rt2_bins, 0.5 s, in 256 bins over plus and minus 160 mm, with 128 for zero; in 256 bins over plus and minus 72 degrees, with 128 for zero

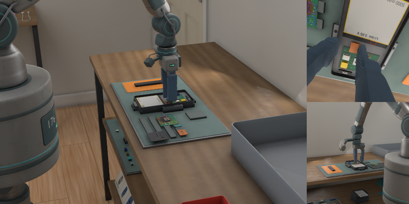R 504 266 50, 0 0 -100, -30 95 0, 36. Base. Camera 574 -1356 706, -7 92 -39, 100 6 -4

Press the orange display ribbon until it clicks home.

0 129 123 125 128 128 128 154 128 128 128
